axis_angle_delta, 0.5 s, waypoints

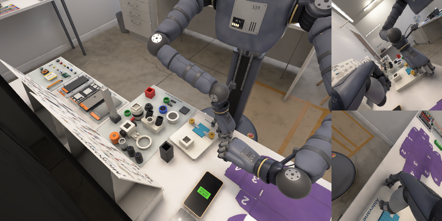R 415 85 26, -2 -36 -93, 7 93 -36, 41, tips 15 19 124, 25 75 125, 7 76 126, -9 40 66, -21 39 60. L 572 170 146, -11 -49 -86, 18 85 -50, 0, tips 21 -44 80, 18 -47 124, 6 -44 74, -10 -40 66, -22 -39 60. Base. Camera 942 232 754, -50 -42 -75, -59 80 -5

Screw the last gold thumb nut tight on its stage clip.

right position: 0.0 -0.9 0.0; rotation: -0.99 0.11 -0.10 0.8; gripper: 2.0; thumb: 0.0 0.0 0.0; index: -0.3 -1.8 -0.4; middle: -0.1 -1.9 -0.6; ring: 0.0 0.0 0.0; little: 0.0 0.0 0.0
left position: 0.0 -0.3 0.1; rotation: 0.95 -0.32 -0.04 0.2; thumb: 0.1 -0.1 0.1; index: 0.0 -0.1 0.1; middle: 0.0 0.0 0.0; ring: 0.0 0.0 0.0; little: 0.0 0.0 0.1
base: 0.0 0.0 0.0
